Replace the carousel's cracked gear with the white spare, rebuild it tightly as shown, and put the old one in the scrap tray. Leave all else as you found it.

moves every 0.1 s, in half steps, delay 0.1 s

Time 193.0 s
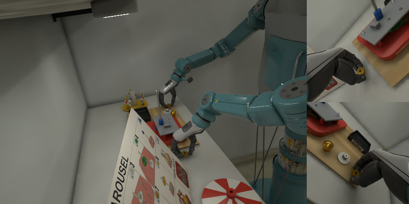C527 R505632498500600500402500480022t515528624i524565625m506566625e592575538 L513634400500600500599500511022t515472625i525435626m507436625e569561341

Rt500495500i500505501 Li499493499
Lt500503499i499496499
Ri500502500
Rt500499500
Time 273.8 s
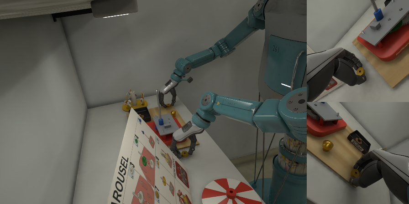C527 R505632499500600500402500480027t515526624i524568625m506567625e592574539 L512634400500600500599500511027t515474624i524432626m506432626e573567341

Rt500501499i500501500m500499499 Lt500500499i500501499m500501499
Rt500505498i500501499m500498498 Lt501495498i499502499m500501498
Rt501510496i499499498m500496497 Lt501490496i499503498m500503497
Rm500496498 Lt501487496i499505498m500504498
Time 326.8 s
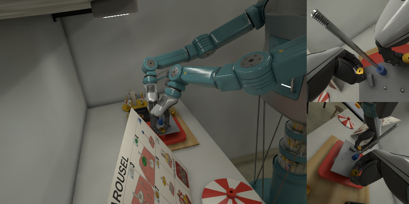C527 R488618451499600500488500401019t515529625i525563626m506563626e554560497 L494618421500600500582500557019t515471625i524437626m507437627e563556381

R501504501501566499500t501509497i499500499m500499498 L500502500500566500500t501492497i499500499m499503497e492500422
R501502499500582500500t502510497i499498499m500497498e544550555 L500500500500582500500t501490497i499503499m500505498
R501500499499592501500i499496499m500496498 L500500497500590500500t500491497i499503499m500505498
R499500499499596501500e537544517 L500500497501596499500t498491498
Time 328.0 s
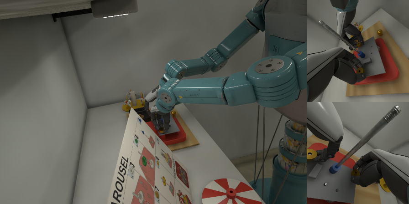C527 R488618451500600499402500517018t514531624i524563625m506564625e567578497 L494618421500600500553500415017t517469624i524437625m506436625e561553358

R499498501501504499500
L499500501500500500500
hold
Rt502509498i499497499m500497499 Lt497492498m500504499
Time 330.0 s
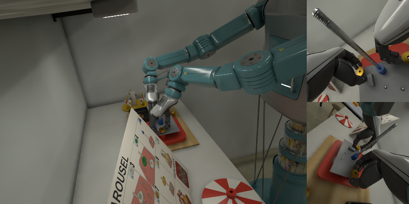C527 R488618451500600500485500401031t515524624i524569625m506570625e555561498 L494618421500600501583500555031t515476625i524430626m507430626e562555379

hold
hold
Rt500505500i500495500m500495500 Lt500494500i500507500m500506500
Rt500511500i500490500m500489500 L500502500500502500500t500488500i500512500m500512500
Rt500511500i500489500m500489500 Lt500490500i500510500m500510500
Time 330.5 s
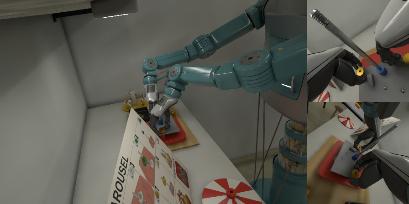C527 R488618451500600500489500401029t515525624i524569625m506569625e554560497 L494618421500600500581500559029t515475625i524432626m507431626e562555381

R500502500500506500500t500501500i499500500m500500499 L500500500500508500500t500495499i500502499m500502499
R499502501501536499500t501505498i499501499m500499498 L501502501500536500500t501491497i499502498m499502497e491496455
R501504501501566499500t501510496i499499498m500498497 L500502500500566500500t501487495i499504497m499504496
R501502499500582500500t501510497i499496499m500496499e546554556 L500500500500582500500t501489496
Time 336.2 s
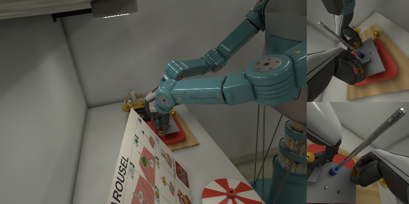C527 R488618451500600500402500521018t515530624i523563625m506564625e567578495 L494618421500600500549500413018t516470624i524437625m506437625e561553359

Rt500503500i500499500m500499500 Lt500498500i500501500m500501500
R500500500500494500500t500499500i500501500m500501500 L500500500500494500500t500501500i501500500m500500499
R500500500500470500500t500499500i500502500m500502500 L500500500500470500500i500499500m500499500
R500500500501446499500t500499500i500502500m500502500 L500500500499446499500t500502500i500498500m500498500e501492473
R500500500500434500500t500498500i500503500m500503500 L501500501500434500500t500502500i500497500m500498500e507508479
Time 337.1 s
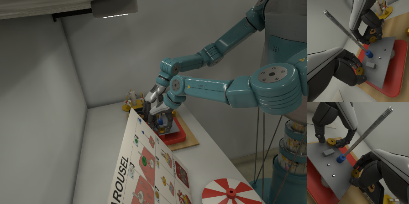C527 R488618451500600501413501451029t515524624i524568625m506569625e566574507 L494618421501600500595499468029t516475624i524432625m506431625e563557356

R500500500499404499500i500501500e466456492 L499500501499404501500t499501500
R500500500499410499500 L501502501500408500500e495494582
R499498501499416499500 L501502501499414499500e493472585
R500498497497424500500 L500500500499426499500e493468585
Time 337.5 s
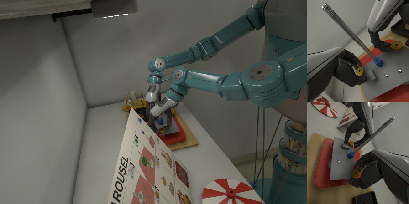C527 R488618451501600501462501408031t515524624i524569625m506569625e559566506 L494618421500600501594500534030t515476624i524431625m506430625e563560370

R500498497499454501500 L500498500499454501500
R501500499
hold
R500500500500500500500
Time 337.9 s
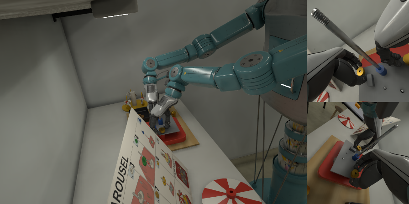C527 R488618451500600500489500401031t515524624i524569625m506569625e554560497 L494618421499600500581500559031t515476624i524431625m506430625e562556381

hold
hold
Rt500503500i500498500m501497500 L500500500t500496500i500502500m500504500
R499500501t500508500i500492500m501491500 Lt500491500i500508500m500509500
Rt500511500i500489500m500488500 Lt500488500i500511500m500512500
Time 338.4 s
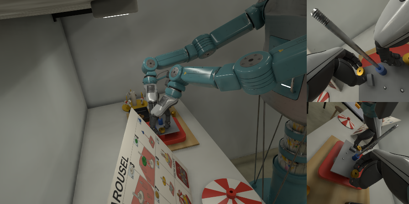C527 R488618451500600500489500401030t515524624i524569625m506569625e554560497 L494618421499600500581500558029t515475624i524431625m506431625e562556381

R499500501500508500500t500510500i500490500m500495500 L500500500500508500500t500493500i500510500m500506500
R499500501503536500500t501500500i499500500 L500500500500536500500t500499499i499500500m500503499
R501502501501566499500t501505498i499500499m500497498 L500502500500566497500t500494497i499501499m500504497
R503502500500582500500t501509497i499497498m499494497e549556553 L500502500500584497500t500489496i499502498m500506497e496498412
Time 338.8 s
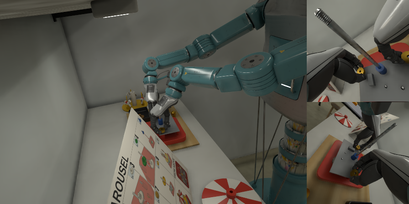C527 R488618451500600501478501402019t515529625i525562626m507563626e555562500 L494618421499600500587501549019t516471625i525438626m507437627e562556377

R501502501499592501500t501512496i499495498m499493497 L500502500500592500500t500487496i499505498m499507497
R500500500499596501500 L500500500501594501500
R500500500499592501500t502511497i499494498m500492497 L500500500501590499500e499480443
R500500500499586501500 L500500500501586499500
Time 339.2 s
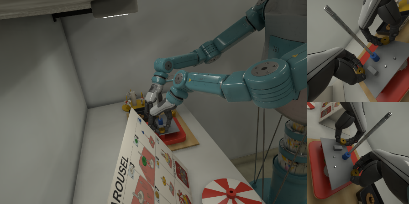C527 R488618451501600501430501429018t515530624i524563625m506563626e564571508 L494618421500600499600500495018t516470624i524438625m506437626e562556360

R500500500500582500500 L500500500501580499500e496478482
R500500500500576500500 L500500500500574500500
R500500500500572500500 L499500499500570500500
R500500500500566500500 L500500500500566500500
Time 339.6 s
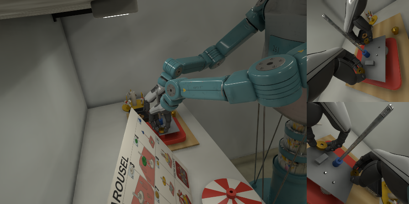C527 R488618451500600500401500489018t515530624i524562625m506562626e567577503 L494618421500600499575499434017t516470624i524438625m506437626e561552355

R500500500501544501500 L500500500501546501500t498488497
hold
hold
R500500500501500499500
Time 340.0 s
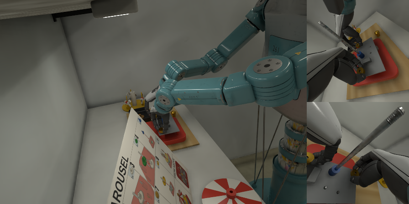C527 R488618451500600500402500521018t515530624i524562625m506562626e567578495 L494618421500600500550500413018t516470624i524438625m506437626e561553359

hold
hold
Rt501510498i499496499m500494498 Lt498491497i500503499m501505498
R500500500500494500500t500504499i500498499m500498499 L499500501500494500500t499496499i500501499m500502499
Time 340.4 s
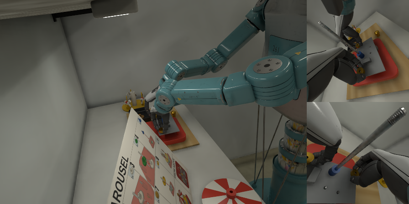C527 R488618451500600501402500521018t515530624i524562625m506562626e567578495 L494618421500600500550500413018t516470624i524438625m506437626e561553359

R500500500500470500500t500499500i500501500m500501500 L500500500499470499500t500501500i500499500m500499500
R500500500499446499500t500499500m500501500 L500500500499446499500t500501500i500498500
R500500500499434499500t500498500i500502500m500502500 L500500500500434500500t501501500i500498500m500498500
R500500500500428500500t500498500i500502500m500502500 L501502501503430500500t501502500i500497500m500498500
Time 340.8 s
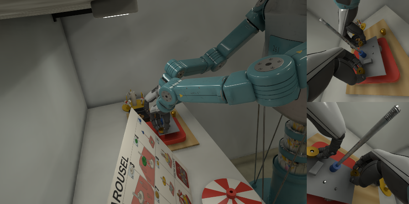C527 R488618451501600501400501501021t515528624i524563625m506564626e567578500 L494618421500600499566499425021t515472624i524437625m506436626e561552357

R500500500499424501500t500496500i500505500m500506500 L500500500503424500500t500505500i500495501m500494500
R499500501497422500500 L500500500500420500500t500504500i500495501
R499500501499416499500t500498500 L499498501499414501500m500497499
R499500501499410499500i500502500 L499500501500408500500t500501500
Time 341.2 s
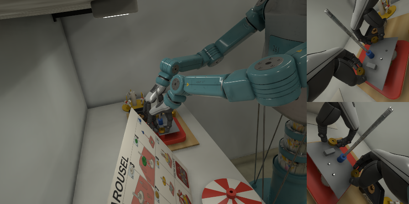C527 R488618451500600501414500449029t515524624i524568625m506569626e566574508 L494618421501600500595499470030t516476624i524432626m506431626e561552357

R499498501499408499500 L499500501500408500500
R500498500499412499500 L500500500500412500500
R500500500500418500500 L500500500499416501500
R501500499499438501500m500500499 L503500500497438500500
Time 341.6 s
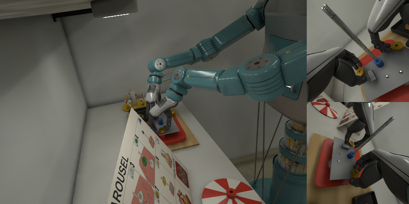C527 R488618452500600501462501407031t515524624i524570625m506570626e559566504 L493618421500600501594500534031t516476624i524430626m506430625e561555372

R501498499499470501500 L504502501499472499500
hold
Ri499500500
Rt500501500 L500500500500500500500t499499500i500502500
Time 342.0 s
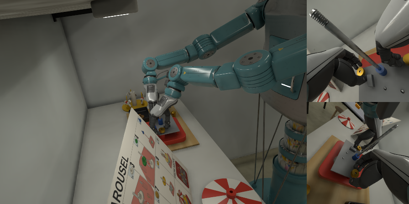C527 R488618451500600500489500401031t515524624i524570625m506570625e554560496 L494618421500600500581500558031t516476624i524430626m506430625e562555381

Rt500506500i500495500m500494500 Lt499494500i500507500m500505501e496494499
Rt500512500i500489500m500489500 Lt500488500i500513500m500511501
Rt500512500i500489500m500489500 Lt500488500i500507500m500512500
R500500500500502500500t500502499i500501500m500500499 L500500500500502500500t500501500i500505500m500506500
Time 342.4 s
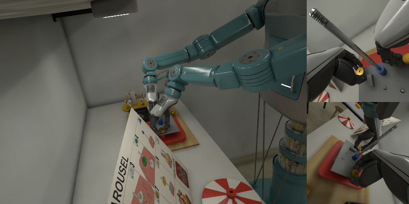C527 R488618451500600500489500401025t515527624i524567625m506567625e554560496 L494618421500600500581500558025t515473624i524434626m506432626e562554381

Rt501513495i499498498m500497497 Lt501493497i499505498m500504497
R500502500500502500500t502523491i498493497m499492495 Lt502481493i498511496m500508495
R500500500500516500500t503526489i498489496m499489495 L501502501500516500500t503471489i497514494m500512493
R499500499500538500500t502526490i498488496m499487495 L501500501500538500500t503471489i497515495m499513494
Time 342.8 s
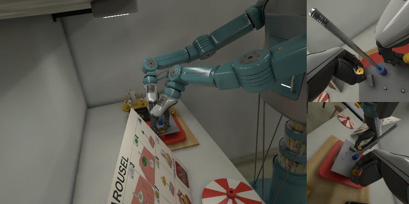C527 R488618451500600500488500401018t516531624i524563625m506564624e554561497 L493618421500600500582500558017t515471624i525439626m506438626e562554381

R499500499500552500500e526526551 L501498499500552500500i497515494m499514494
R499498499500556500500t502522492i498489497m500489496 L501498499500556500500
R499498499500556500500t502526490i498488496m500488495 L500500500500556500500t502473489
R499498499499556501500 L500500500501556499500
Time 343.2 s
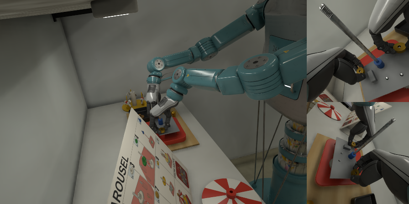C527 R488618451500600501456501410016t515532624i524563625m506563624e559566506 L494618421499600500596501528016t516469624i525440626m506437625e561555370

R499500499499558501500i498489496 L500498500501556499500e498488453
R497500500499558501500 L500498500500556500500
R497498500500556500500 L500500500500556500500
R497498500500556500500 L500500500501556499500
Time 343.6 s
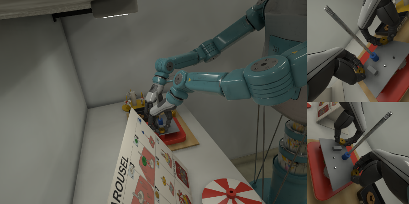C527 R488618451500600500424500435016t514531624i524562625m506563624e564570510 L494618421500600500599500487016t516469624i525440626m506437625e561553360

R497498500500558500500 L500500500501558499500
R499498501500558500500 L500500500500558500500
R497498503501558501500t506526490 L500500500500556500500
R497500503501558501500 L500500500500556500500
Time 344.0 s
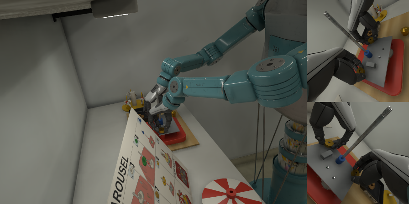C527 R488618451501600500404501471016t512532624i524562624m506564625e566574507 L494618421500600500585500448015t516469624i525440626m506438625e561552355

R497498503500558500500 L499500499500556500500
R497498503501558499500t508526490 L499500499500556500500
R497498503501544499500 L500498500500544500500t499472489m500513494
hold
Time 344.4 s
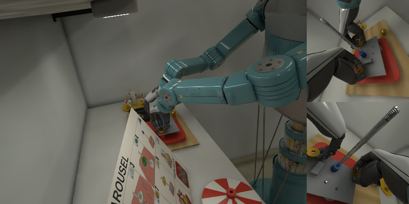C527 R488618451500600500401501512016t511532624i524561624m506564625e566577499 L493618421500600500558500418015t518469624i525439626m506438625e561553358

R500500500500492500500t510526490m499487495 L500500500500492500500
hold
Rt511526490
hold
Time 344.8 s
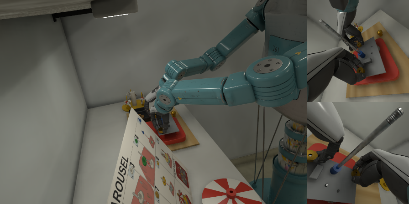C527 R488618451500600500401500515015t511532624i524561624m505564625e566577498 L493618421500600501555500417016t517469624i525439626m507438625e561553359

hold
Rt507518494i498493498m500492497 Lt499482494i498510497m499509497
Rt502504499i500498499m500498499 Lt500496499i499502499m500502499
R500500500500500500500t500499500i500501500m500501500 L500500500500498500500t500501500i500499500m500499500
Rt500499500i500501500m500501500 Lt500501500i500499500m500499500
R500500500500498500500t501499500i500502500m500502500 Lt500501500i500498500m500498500
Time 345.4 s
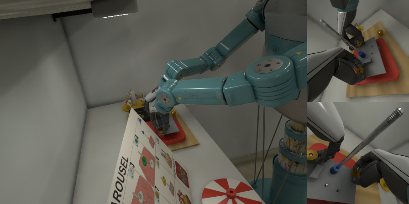C527 R488618451500600500401500515019t510530624i524562624m505565625e566577498 L493618421500600501556500417019t517471624i525438626m506436626e561553359

R500500500500494500500t501498500i500503500m500502500 L501500499500496500500t500502500i500498500m500498500
R501500501500472500500t502492500i500508500m500507500 L501500499500472500500t499506499i500492499m500493499
R501500501500446500500t503491500i500509501m501507500 L500500500500448500500t499508500i499491500m500492500
R500500500500432500500t503494500i500505501m501504500 L500500503500438500500t499505500i499493500m500494500
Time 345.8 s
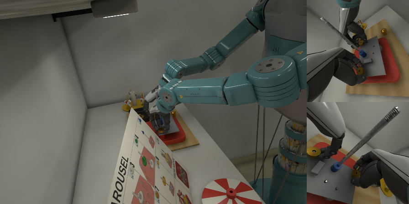C527 R488618451501600500400501501029t512525624i524568625m505570625e566577500 L493618420500600500567500426028t517475624i525433625m506432625e561553357

R500500500500434500500t502498500 L501500501500440500500m500498500
R500500500500458500500t501501500 L501500501500462500500t499500500
Ri499500500 L499498501
Li500501500
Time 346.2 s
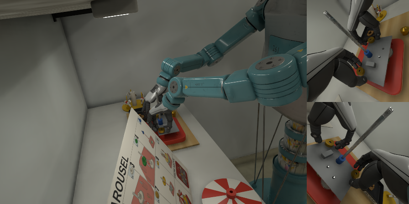C527 R488618451500600501406500465035t514521624i524571625m506572625e566574507 L494618421500600500587500451036t516479624i524428626m506428625e561551355

Ri500501500
Rt501502500i500497500m500498500 L500500500t500497500i500504500m500503500
R500500503t501507500i500491500m500492500 Lt500492500i500509500m500508500
R499500504t501511500i500488500m500489500 L499500499t500489500i500513500m500512500
Rt500510500i500489500m500489500 Lt500489500i500509500m500512500
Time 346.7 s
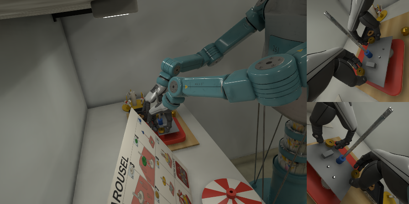C527 R488618451500600500407500464030t515524624i524568626m506569625e566574507 L493618421500600500588500452029t515476624i524432626m506431625e561551356

R500500500500502500500i500499499m500495500 Lt500491500i500502499m500506500
Rt500504499i499496499m500499499 L500500500500502500500t501491497i498507497m500503497
R500502500499504499500t501515495i498491497m500494497 L500500500500504500500t502481493i497512496m499508495
R500500500499516499500t503525490i498485495m499489494 L500500500500516500500t502480492i498513496m499509495
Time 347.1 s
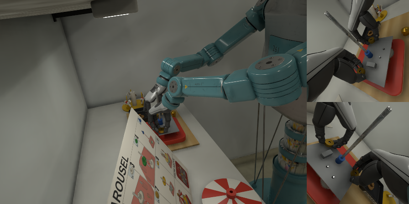C527 R488618451500600500406500465019t515529625i524563626m506563626e566574507 L493618421500600500587500451018t515470625i524437626m507437626e561551356

R500500500500528500500t503527489i498485494m499487494 L500500500500528500500t502482493i498512496
R500500500501534501500t503527489i497484494m499486494 L500498500500534500500
R499498501500536500500t503524492i497486496m500487495 L500498500500536500500
R500498503500536500500t504519494i497490497m500489496 L500498500500536500500t499482494
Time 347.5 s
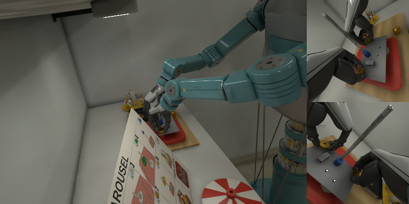C527 R488618451501600500402501481016t514531624i525560625m506563625e566575505 L493618421500600500578500437016t517469624i524438626m505438625e561551355

R500500503500536500500t505522492i498489496m499488495e497502480 L501498501500536500500
R500500503501536501500t507525491i497488496m498486494 L501498501500536500500t497479492i498514495m500508496
R500500503501534501500t509528489i497487495m498484493 L501498501500534500500t497477491i497516494m500510495
R500498503500522500500 L501498501500522500500t497476490
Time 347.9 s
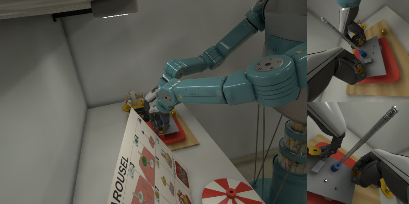C527 R488618451500600499400500507016t511530624i524559625m506563626e566577500 L493618421500600500559500419015t519469624i524437626m505439625e561553358

R500498503501510499500t511527489m500485493 L501498501500510500500
Lt496476490
Lt495477491i498517494
Rt509521493i498491496m500489495 Lt496482494i498513496m501508497
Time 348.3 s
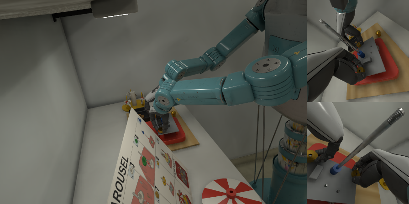C527 R488618451501600500401501517015t510531623i524558625m506563625e566577498 L493618421500600501551500414015t519468623i524437626m505439624e561553360

Rt503507499i499497499m500496499 Lt499494498i499504499m500503499
Rt500499500i500501500m500501500 Lt500501500i499499500m500499500
Rt500499500i500502500 Lt500501500i500499500
Rt501499500i500502500m500502500 Lt499502500i500499500m500498500
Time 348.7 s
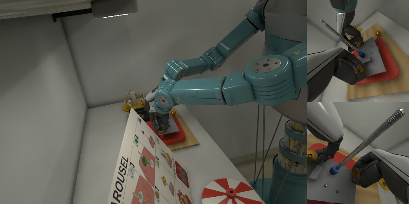C527 R488618451501600500401501517017t509529624i525559625m506563626e566577498 L493618421500600501551500414017t520469624i524436626m504438625e561553360

Rt501499500i500502500m500502500 Lt499502500i500498500m500498500
Rt502496500i500507500m500506500 Lt499506500i499494499m500494500
Rt504490500i500514500m500509500 Lt498508500i500492499m501490500
Rt504492500i499512500m500507500 Lt497506500i500495499m502491500
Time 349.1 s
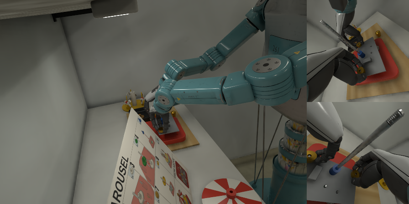C527 R488618452501600500401501517022t510527624i525562625m506565626e566577498 L493618421500600501551500414022t519471624i524434626m504436625e561553360

Rt503496500i499506500 Lm502496500
Rt502500500
hold
R500498500 L499498499
R501486507 L493486496t499501500
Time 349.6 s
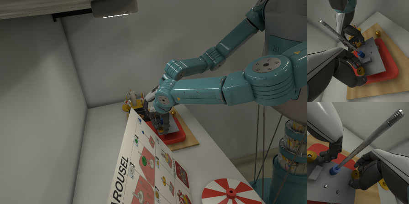C527 R488618451501600500401501517039t514520624i524573625m506573626e566577498 L493618421500600500551500414036t516478624i524428625m506427625e561553360

R502470516 L489470492
R499458530 L491458486500496500500
R495456542499500501500 L498454479500490500500e495468462
R478470565500502503500 L521468470500480500500
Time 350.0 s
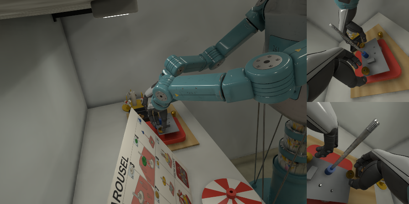C527 R488614454500600500401500517039t515520624i524573625m506573626e565576501 L492614420500600500551500414036t515479624i524428625m506428625e560551358

R464488585501502504500 L546482467500470500500
R457496595501502504500 L560492464500466500500
R454496598501502507500 L562492465501464499500
R454496598501504507500 L563492467500464497500
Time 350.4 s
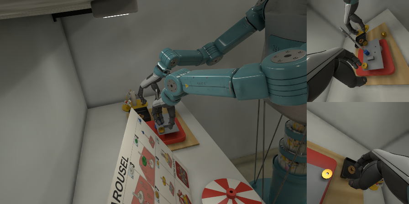C527 R482609471498600500402498518039t515520624i524573625m506573626e566573510 L499608412499600500567500426036t515479624i524428625m506428625e563545342

R456496597501504507500e499478538 L563492467500464497500
R456496597501502507500 L562492465501464499500
R456496600501502507500 L560492464500464500500
R454496598501504507500 L559490465499464499500
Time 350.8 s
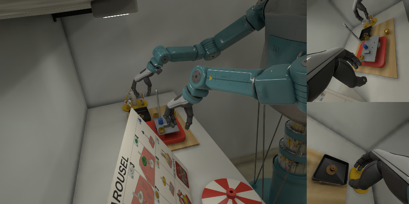C527 R473608490494600501402493520039t515520624i524573625m506573626e566568517 L511606406500600500582500443036t515479624i524428625m506428625e569544329

R456494597501504507500 L559490465499464499500e525500466
R457496592501502507500 L559492465499464499500
R461496585500502506500 L558492467500466500500
R471496564501502504500 L548494471501472499500
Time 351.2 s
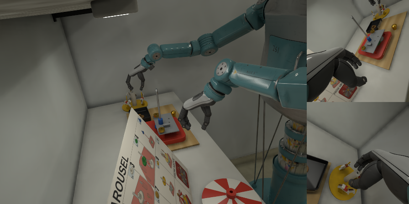C527 R463607513489599502403488522039t515520624i524573625m506573626e563563520 L525604397500600500595500470036t515479624i524428625m506428625e575545321

R481498540501502504500 L535498478500480497500
R490500519 L518500490499490499500
R496500507
hold
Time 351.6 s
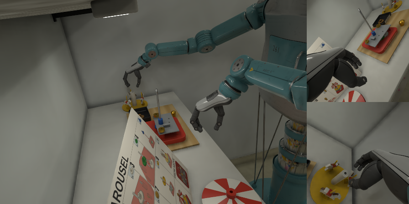C527 R458606522486599503404486523039t515520624i524573625m506573626e561559519 L533603392500600500599500485036t515479624i524428625m506428625e578547318

L500500500
hold
hold
R497512489
R494524477
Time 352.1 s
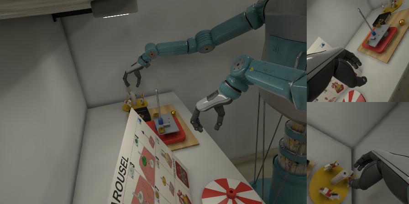C527 R458606523486599503404486523039t515520624i524573625m506573626e561559519 L533603392500600500599500485036t515479624i524428625m506428625e578547318

R494534475
R497538480
R498534490
R500528497
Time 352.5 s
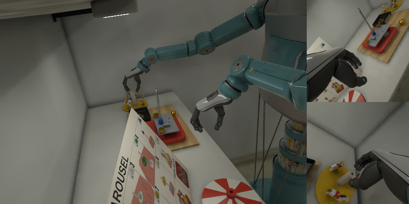C527 R457612519486599503404486523039t515520624i524573625m506573626e559560514 L533603392500600500599500485036t515479624i524428625m506428625e578547318

R500516500
hold
hold
hold
